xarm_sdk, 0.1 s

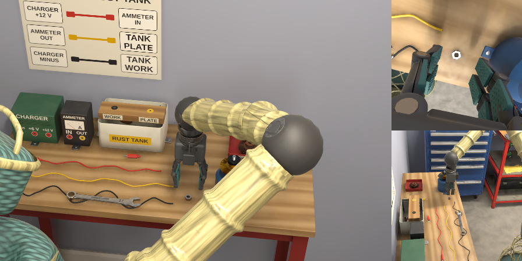R 645 -274 859, 0 0 -100, 12 -99 0, 56. Camera -654 -541 2111, 76 15 -63, 22 -98 3
arm.set_servo_cartesian([645.2, -273.5, 859.2, -179.7, -0.1, 6.8])
arm.set_gripper_position(422)

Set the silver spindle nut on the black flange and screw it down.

arm.set_servo_cartesian([644.6, -274.0, 849.3, -179.6, -0.4, 6.9])
